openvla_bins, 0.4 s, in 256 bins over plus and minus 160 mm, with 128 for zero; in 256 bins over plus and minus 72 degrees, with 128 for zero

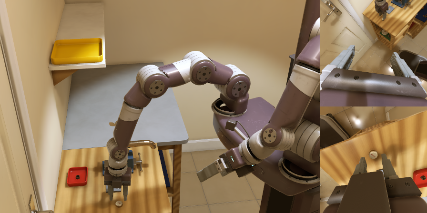R -157 338 1451, -4 86 51, -100 -3 -2, 42. L 150 188 1082, -63 51 59, 68 -2 73, 94. Base. Camera 1871, 0 -86 -52

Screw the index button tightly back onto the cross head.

129 134 132 129 129 125 113 128 128 128 128 128 128 255 128 128 128
